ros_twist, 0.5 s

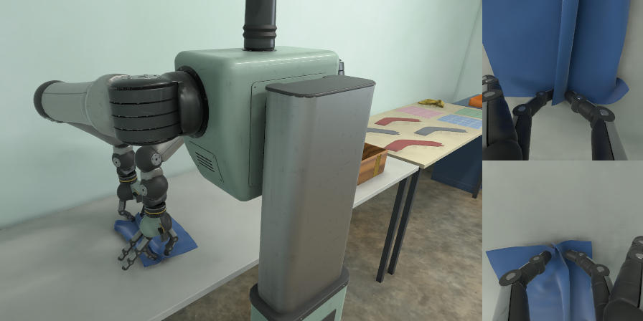R 316 147 19, 0 4 -100, 10 99 4, 20, tips 0 -27 145, 23 103 129, 0 11 147, -23 103 129. L 555 121 18, -1 -5 -100, 11 99 -5, 8, tips 0 12 144, 23 -99 132, 0 -14 146, -23 -103 129. Base. Camera -447 450 684, 71 -58 -41, -63 -78 2

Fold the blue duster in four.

right_twist: {linear: {x: 0.000, y: 0.000, z: 0.000}, angular: {x: 0.00, y: 0.00, z: 0.00}}
right_gripper: {position: 0.006}
right_thumb: {thumb_x: 0.000, thumb_y: 0.008, thumb_z: 0.000}
right_index: {index_x: 0.000, index_y: 0.000, index_z: 0.000}
right_middle: {middle_x: 0.000, middle_y: -0.015, middle_z: -0.001}
right_ring: {ring_x: 0.000, ring_y: 0.000, ring_z: 0.000}
left_twist: {linear: {x: 0.000, y: -0.001, z: 0.002}, angular: {x: 0.00, y: 0.00, z: 0.00}}
left_gripper: {position: 0.000}
left_thumb: {thumb_x: 0.000, thumb_y: -0.010, thumb_z: 0.000}
left_index: {index_x: 0.000, index_y: 0.000, index_z: 0.000}
left_middle: {middle_x: 0.000, middle_y: 0.011, middle_z: 0.001}
left_ring: {ring_x: 0.000, ring_y: 0.000, ring_z: 0.000}
cmd_vel: {linear: {x: 0.000, y: 0.000}, angular: {z: 0.000}}
